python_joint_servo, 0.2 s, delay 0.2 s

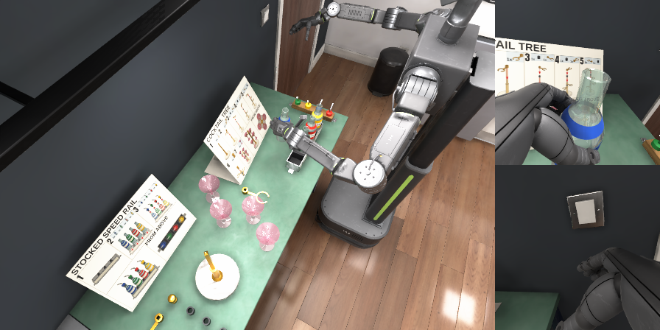R joints 48 47 -45 70 95 -39 23, 663 -264 272, 13 76 -64, 99 -17 0, 81, tips 13 -11 103, 18 88 105, 3 90 105, -10 90 102, -23 85 87. L joints -1 66 -16 106 99 -27 21, 486 277 228, 8 -78 -62, -99 -11 1, 51, tips 13 -8 105, 18 -71 105, 3 -72 105, -11 -71 102, -23 -74 92. Torso joints 881. Base. Camera 185 1083 1205, 29 -46 -84, -87 -49 -3
right.servo_j([0.837, 0.826, -0.783, 1.224, 1.655, -0.678, 0.395])
right.gripper.move(0.081)
right.move_thumb(0.013, -0.011, 0.103)
right.move_index(0.018, 0.088, 0.105)
right.move_middle(0.003, 0.090, 0.105)
right.move_ring(-0.010, 0.090, 0.102)
right.move_little(-0.023, 0.085, 0.087)
left.servo_j([-0.021, 1.159, -0.284, 1.843, 1.733, -0.475, 0.371])
left.gripper.move(0.051)
left.move_thumb(0.013, -0.008, 0.105)
left.move_index(0.018, -0.071, 0.105)
left.move_middle(0.003, -0.072, 0.105)
left.move_ring(-0.011, -0.071, 0.102)
left.move_little(-0.023, -0.074, 0.092)
torso.move(0.881)
base.move(0.000, 0.000, 0.000)

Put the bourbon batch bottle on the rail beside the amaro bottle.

right.servo_j([0.838, 0.824, -0.784, 1.220, 1.654, -0.678, 0.395])
right.move_thumb(0.013, -0.011, 0.104)
right.move_index(0.018, 0.089, 0.105)
right.move_ring(-0.010, 0.091, 0.102)
right.move_little(-0.023, 0.088, 0.085)
left.servo_j([-0.489, 1.037, 0.084, 1.819, 2.053, -0.597, -0.176])
left.gripper.move(0.036)
left.move_thumb(0.014, -0.031, 0.101)
left.move_index(0.017, -0.060, 0.104)
left.move_middle(0.003, -0.065, 0.104)
left.move_ring(-0.010, -0.067, 0.102)
left.move_little(-0.023, -0.075, 0.092)
